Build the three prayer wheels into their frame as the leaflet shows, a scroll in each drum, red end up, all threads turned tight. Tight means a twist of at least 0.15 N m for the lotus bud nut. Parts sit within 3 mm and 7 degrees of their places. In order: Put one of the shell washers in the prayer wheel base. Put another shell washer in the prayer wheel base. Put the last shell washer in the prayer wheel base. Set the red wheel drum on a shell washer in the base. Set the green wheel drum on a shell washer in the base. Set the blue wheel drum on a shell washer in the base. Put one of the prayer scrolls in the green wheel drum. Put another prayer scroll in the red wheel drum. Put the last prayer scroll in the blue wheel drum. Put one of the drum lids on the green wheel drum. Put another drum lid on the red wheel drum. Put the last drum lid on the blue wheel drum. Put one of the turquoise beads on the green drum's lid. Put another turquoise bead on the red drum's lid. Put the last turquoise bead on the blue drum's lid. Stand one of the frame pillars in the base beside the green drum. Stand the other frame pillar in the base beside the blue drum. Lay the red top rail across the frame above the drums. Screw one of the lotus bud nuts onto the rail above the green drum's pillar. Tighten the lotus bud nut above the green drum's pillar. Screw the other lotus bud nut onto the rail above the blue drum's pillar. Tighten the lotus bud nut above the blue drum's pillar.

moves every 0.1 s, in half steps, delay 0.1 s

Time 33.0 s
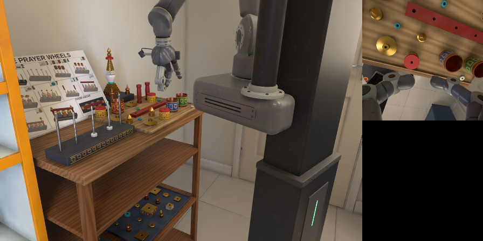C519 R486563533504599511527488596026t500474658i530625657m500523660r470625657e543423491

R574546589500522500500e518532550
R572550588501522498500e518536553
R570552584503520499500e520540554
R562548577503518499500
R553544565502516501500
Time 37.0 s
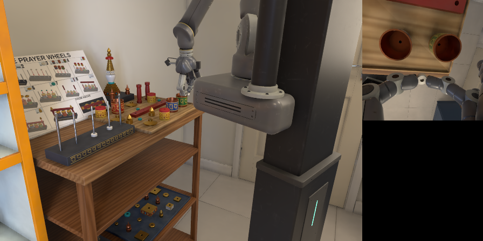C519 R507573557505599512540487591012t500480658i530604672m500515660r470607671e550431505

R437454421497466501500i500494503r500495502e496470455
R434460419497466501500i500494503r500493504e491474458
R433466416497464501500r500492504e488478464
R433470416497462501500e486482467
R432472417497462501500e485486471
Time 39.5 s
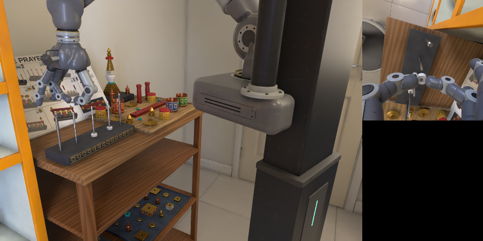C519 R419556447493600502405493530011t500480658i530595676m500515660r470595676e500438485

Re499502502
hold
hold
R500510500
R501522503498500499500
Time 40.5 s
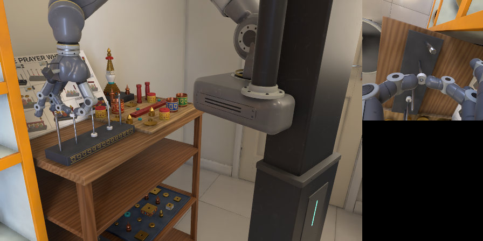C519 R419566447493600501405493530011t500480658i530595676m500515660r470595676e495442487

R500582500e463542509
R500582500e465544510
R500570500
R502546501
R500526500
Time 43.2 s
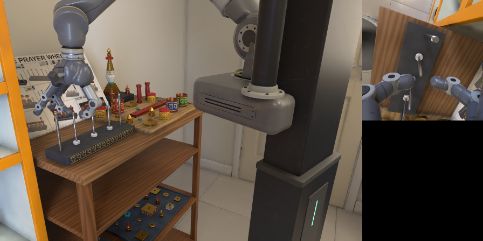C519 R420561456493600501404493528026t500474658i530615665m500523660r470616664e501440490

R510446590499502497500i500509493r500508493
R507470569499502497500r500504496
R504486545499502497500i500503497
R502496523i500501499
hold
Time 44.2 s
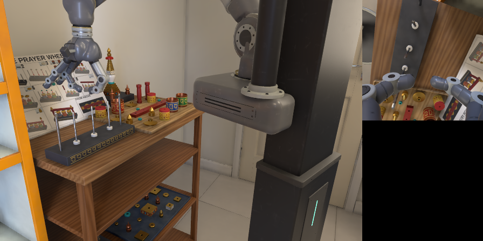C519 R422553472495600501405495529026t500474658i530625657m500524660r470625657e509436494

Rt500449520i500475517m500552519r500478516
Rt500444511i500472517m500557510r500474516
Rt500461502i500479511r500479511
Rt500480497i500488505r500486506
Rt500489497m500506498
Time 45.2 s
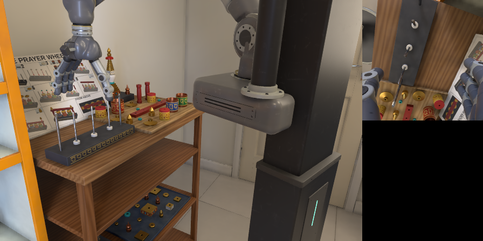C519 R422550473494600501405494529138t500417676i530580678m500579678r470580678e511435494

R509478578499502497500t500508500i500489500m500489500r500489500e527504525
R512492606t500507500i500489500m500489500r500489500e525514538
R514508621499500497500t500506500i500489500m500488500r500489500
R515518624499500497500t500507500i500489500m500488500r500489500
R514524621499502497500t500508500i500488500m500488500r500489500
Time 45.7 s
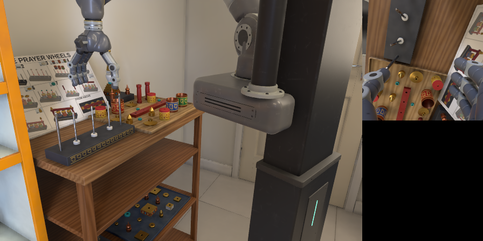C519 R425550502496600500405497530111t500427676i530564678m500562678r470564678e517439504

R512532620501502496500t500508500i500488500m500488500r500489500
R513538619t500509500i500488500m500488500r500488500e503544543
R514544617501500498500t500510500i500489500m500495500r500489500e502548544
R513550611501502498500t500511500i500495500m500495500r500495500e497550541
R510554595t500511500i500496500m500496500r500496500
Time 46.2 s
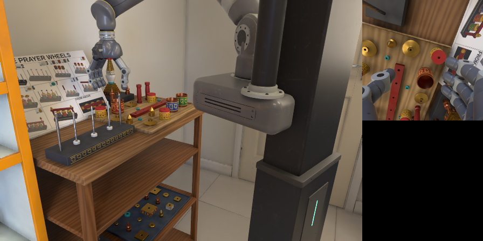C519 R429561534500600499405500531086t500440676i530547678m500549678r470548678e518452516

R508556572t500511500
R505546544t500504500i500499500m500499500r500499500
R503532521503500499500i500497500m500498500r500497500
R499516504t500502500i500499500m500499500r500499500
R498504499500500500500t500504500
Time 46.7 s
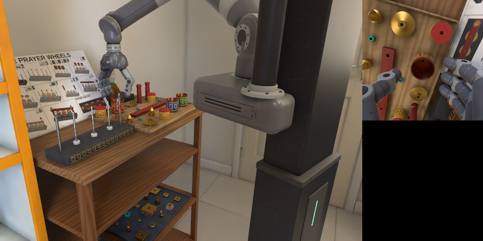C519 R430572546500600500405500531074t500448676i530545678m500545678r470546678e516460520

hold
Rt500501500r500499500
R500502500t500502500r500500499
R500512500r500500499
R500522500r500501500
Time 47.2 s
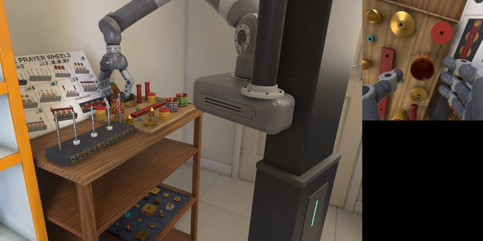C519 R430573545500600500405500531071t500451676i530545678m500545678r470545678e515460520

R500532500
R500536500
R500528500
R500516500r500499500
R500508500
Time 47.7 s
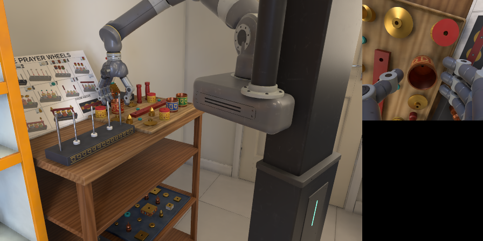C519 R430580546500600500405500531070t500452676i530545678m500545678r470546678e514464522

hold
hold
hold
Rt500504499i500496500m500496500r500496500
Rt500512499i500488500m500488500r500488500
Rt500512500i500488500m500488500r500488500
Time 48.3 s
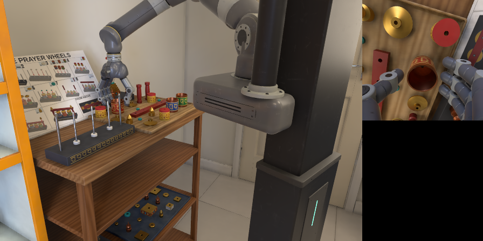C519 R430581546500600500405500531063t500455676i530541678m500541678r470542678e514464522

Rt500507500i500499500m500495500r500494500
Ri500500499m500499499r500500499
Rt500506498i500498499m500497499r500499499
Rt500510497i500494499m500493498r500497499
hold
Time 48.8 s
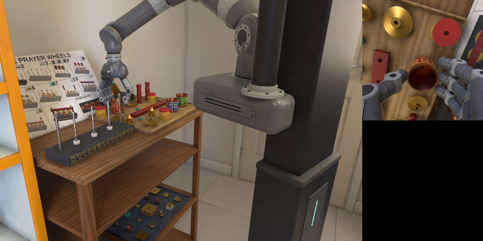C519 R430581546500600500405500531053t500461676i530535678m500538678r470535677e514464522

R500496500t500510498i500495499m500490498r500495499
R500486500i500496499m500489498e506498502
R502472497m500488498r500497500
R501448484t500509498i500498500m500487498r500498500
R499428466i500498500
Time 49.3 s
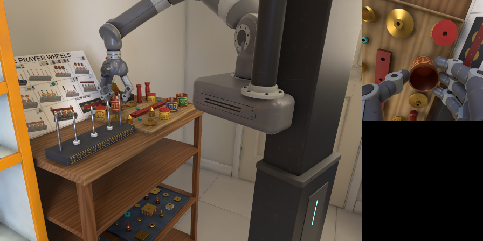C519 R430576545500600500405500531052t500464675i530529677m500539678r470530677e515463522

R498420437
R499422411
R500430395e513440458
R498440386e510448459
R497450384e504454457
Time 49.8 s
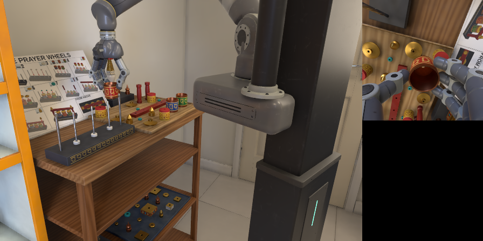C519 R430555520500600500405500531051t500464675i530528677m500539678r470529677e519444510

R496454378498498499500e499456454
R497460376e496462455
R497466376e492468457
R497472376e488472456
R496476378e484476459
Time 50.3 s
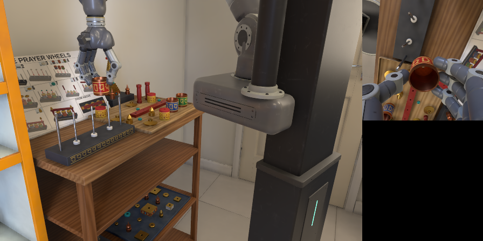C519 R429544486500600500405500530051t500464675i530528677m500539678r470529677e518433497

R496484385e482484465
R498494401500498500500e481492471
R500504433e483498482
R500508464e488502492
R499506487e493504500
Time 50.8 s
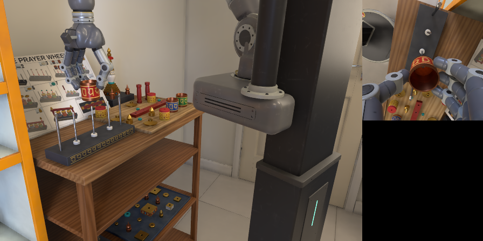C519 R429543463500600501404500530051t500464675i530528677m500539678r470529677e513431489

Re499502502
hold
R502500501
R502502501
R503510499499500502500
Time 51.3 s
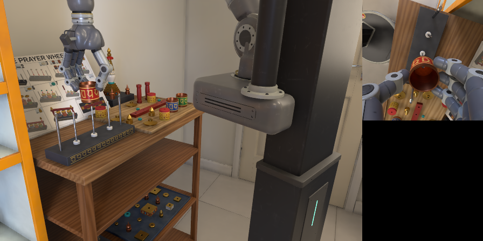C519 R429544463500600500404500530051t500464675i530528677m500539678r470529677e513431490

R504518498499500504500
R504520498501500506500
R501520498
R501526498
R500534500
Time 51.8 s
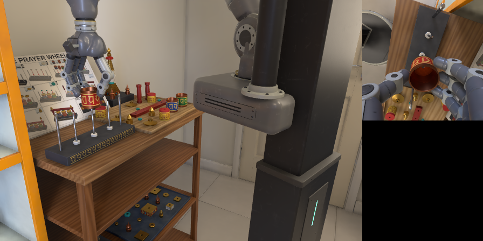C519 R429550462497600501404497530051t500464675i530528677m500539678r470529677e512432490

R500554500
R500574500
R500576500
R500564500
R502542501e481522511
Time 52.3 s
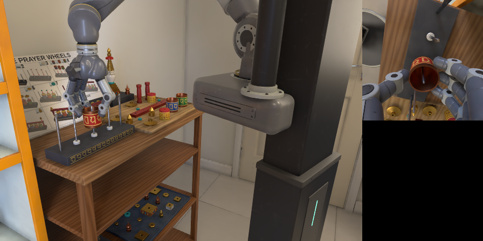C519 R429568462498600501405498530051t500464675i530528677m500539678r470529677e503440493

R503524499
R502510501
Rt500509499m500486497r500499500
hold
hold
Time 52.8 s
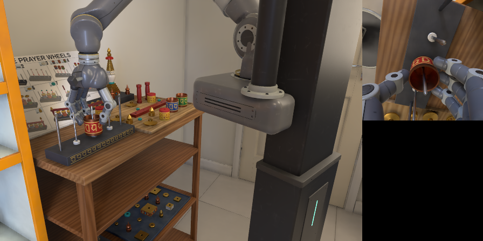C519 R429571462497600501405497530051t500464675i530528677m500539678r470529677e502442494

R500500500t500505499m500493499
R500500500500498500500t500500499m500499500r500501500
R500500500500496500500t500498499i500502500m500501500r500502500
R500496500500496500500t500497500i500503500m500503500r500504500
R500484500t500496500i500505500m500504500r500505500
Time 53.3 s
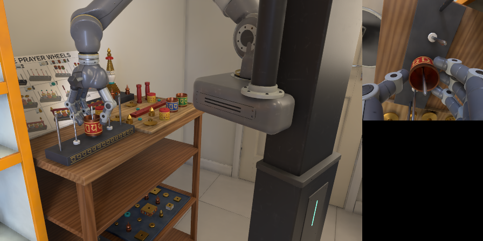C519 R429572462497600501404497528055t500462675i530528677m500541679r470530677e502442494

R502472501t500492501i500512501m500507500r500511501
R506454509t500492500i500514501r500512501
R513440520t500493500i500512501m500502499r500511501
R532444550t500496500
R551456576498502499500e576472519
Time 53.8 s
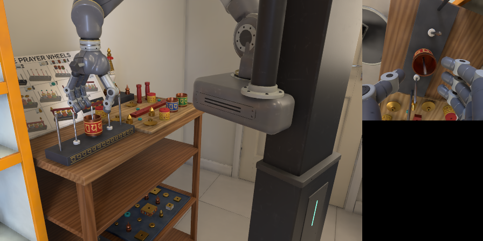C519 R431560466497600501404497527069t500454675i530543678m500546678r470543678e508436493

R562472595e579478525
R566484603499502497500e577482521
R566494603499504497500i500501500e571488520
R566500603e565494518
R567504606501502498500t500499500e560496518
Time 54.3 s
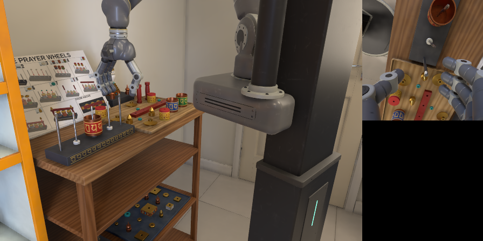C519 R450554495497600500404497529069t500453676i530545678m500546678r470545678e534429499

R566506603501504498500e556500517
R568508601e550506518
R566512603499502497500e547510519
R566514603499502497500e543514521
R565516602501504498500e542516523
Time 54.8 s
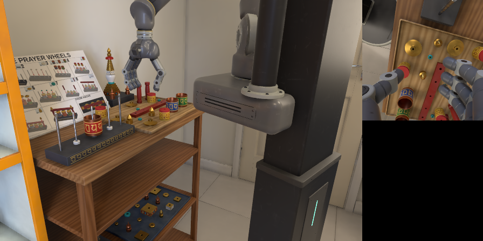C519 R469557524498600499405499532070t500453676i530545678m500546678r470545678e549431505

R565516602e540518523
R568518601501502498500e536522526
R566520603e535526527
R565522602501504498500e531530530
R564526599e528534530
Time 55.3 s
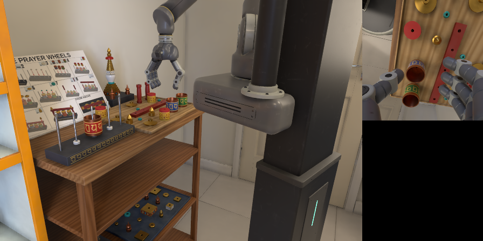C519 R487563553499600499406499534070t500452676i530545678m500546678r470545678e559438513

R563528598501502498500e525536531
R556528587501502498500e521536530
R547528574e517532525
R532524547503502499500e510526518
R517518525
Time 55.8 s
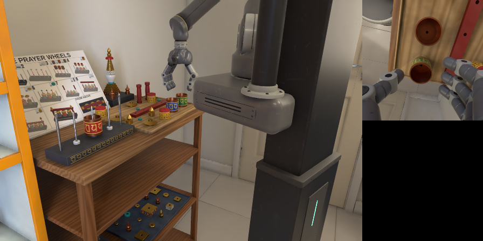C519 R501570574500600499407500536070t500452676i530545678m500546678r470545678e565448521

R505508510
hold
hold
hold
hold
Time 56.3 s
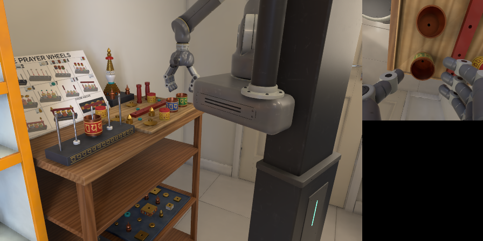C519 R502571576500600500407500536070t500452676i530545678m500546678r470545678e565449521

R500512500
R500524500
R500534500
R500536500
R500528500
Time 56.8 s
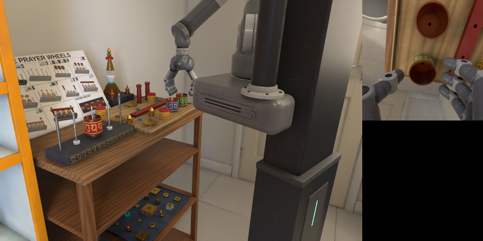C519 R502578576500600500407500536070t500452676i530545678m500546678r470545678e564452524

R500518500
hold
hold
hold
Rt500508500i500492500m500492500r500492500
Rt500512500i500488500m500488500r500488500
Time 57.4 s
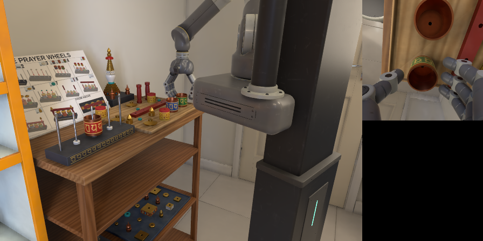C519 R502580576500600500407500536070t500452676i530545678m500546678r470545678e564453525

Rt500512500i500488500m500488500r500488500
Rt500502500i500499500m500499500r500499500
Rt500504499i500500499m500499500r500500499
Rt500508498i500499499m500496499r500499499
Rt500511497i500496499m500494498r500496499
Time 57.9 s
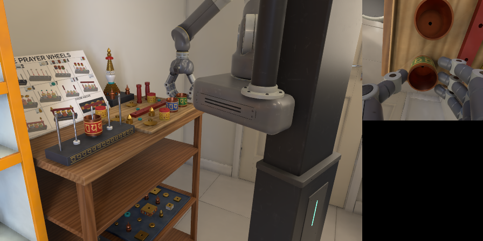C519 R502580576500600500407500536054t500461676i530536677m500538678r470536678e564453525

Rt500509498m500493499
R500494500t500509499i500496500m500490499r500496500
R500482500t500508499i500496500m500488498r500496500
R496462495t500508499m500487498
R492438487t500509498i500497500m500486498r500497500
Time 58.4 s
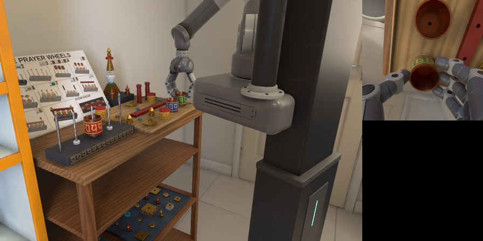C519 R502576576500600500407500536052t500465675i530530677m500540678r470530677e564451523

R480420468e503454466
R466412447i500498500r500498500
R453418429
R444428418
R438440409t500510498m500485497
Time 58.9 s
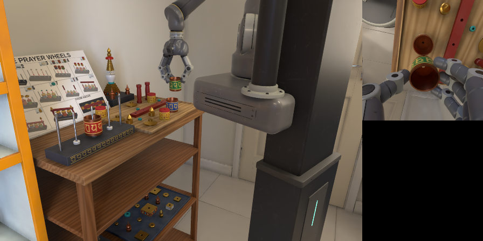C519 R492554560500600501407499536051t500465675i530528677m500540679r470527677e562436510

R436448404498502499500e474464459
R435456402
R435462402
R432466399
R432472399
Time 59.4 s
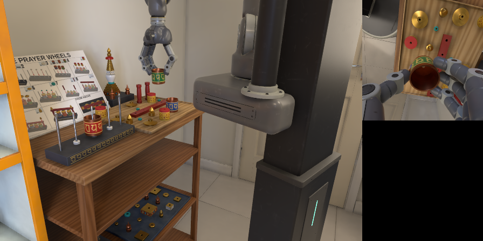C519 R474543533500600501407500537051t500465675i530527677m500540679r470527677e553426498

R432476399e467486478
R432480399e466492483
R432484399e459494483
R430488395e452498485
R431494397499502502500
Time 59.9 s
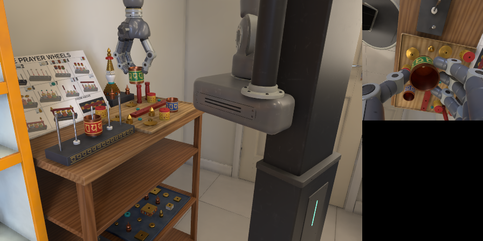C519 R455538504501600501407500537051t500465675i530527677m500540679r470527677e541423492

R432500399
R436508404
R443518415
R458524439e453520510
R479524467e472518513
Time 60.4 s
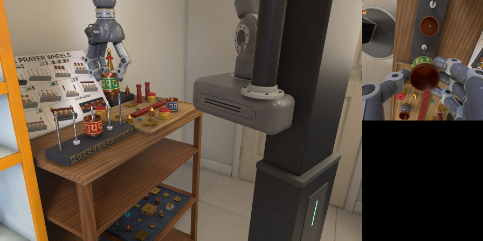C519 R439541480501600501407501538051t500465675i530527677m500540679r470527677e525426491

R493518488e487508508
Rt500509498e496502502
R500500500
hold
hold
R504508498501500503500
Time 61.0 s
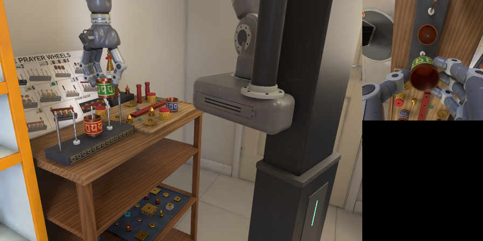C519 R438544478500600500407500538051t500465675i530527677m500540679r470527677e524428492

R505518496501500506500
R506520499501500506500
R503520499
R500526500
R500534500
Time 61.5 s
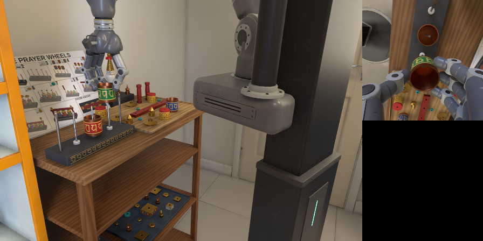C519 R438548478497600501407497538051t500465675i530527677m500540679r470527677e524428492

R500554500
R500574500
R500576500
R500564500e469530518
R501544498e479522515
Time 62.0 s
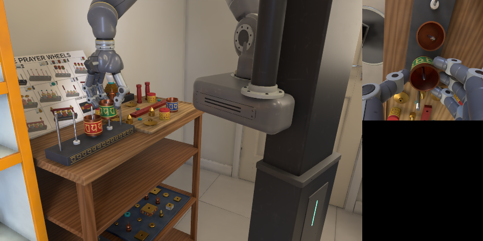C519 R438564478498600501407498538051t500465675i530527677m500540679r470527677e516434496

R501526498e488512507
hold
R502500501
hold
R500500500
